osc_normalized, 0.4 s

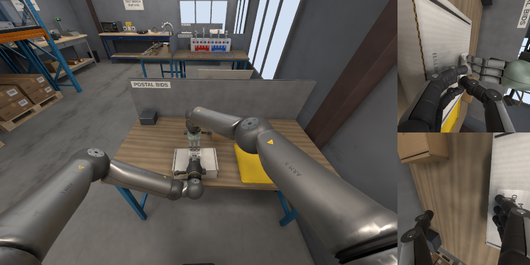R 771 7 129, 47 0 -88, -88 0 -47, 119, tips 0 -70 145, 23 67 147, 0 67 147, -23 66 147. L 617 9 118, 91 0 -41, 41 -1 91, 3, tips 0 2 142, 23 -2 145, 0 -18 146, -23 -5 145. Base. Camera 139 -1 745, 75 -2 -67, -3 -100 0

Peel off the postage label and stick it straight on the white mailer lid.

[0.000, 0.000, 0.000, 0.000, 0.000, 0.000, -0.94, 0.000, 0.000, 0.000, 0.000, 0.009, -0.001, 0.000, 0.009, -0.003, 0.000, 0.014, -0.010, 0.000, 0.000, 0.000, 0.000, 0.000, 0.000, 0.51, 0.000, 0.064, 0.014, 0.000, -0.061, 0.007, 0.000, -0.065, 0.001, 0.000, -0.042, 0.004, 0.000, 0.000, 0.000]
